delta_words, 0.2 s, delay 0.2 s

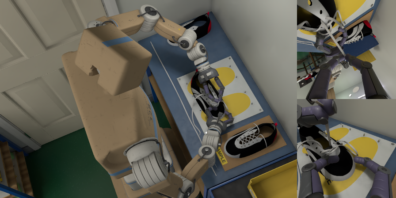R 147 1618 666, 29 46 84, 92 13 -38, 34, tips 0 -26 130, 0 25 131. L 132 1515 675, 38 47 -80, 88 -46 15, 0, tips 0 3 147, 0 -8 148. Base. Camera 1660, -11 90 41, 99 12 0

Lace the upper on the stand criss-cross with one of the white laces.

R down 1 tipaway 0 open 1t500499500i500500500 L right 19 up 32 near 32 tipnear 22 ccw 12 tipleft 21t500488494i500518491 B500500500
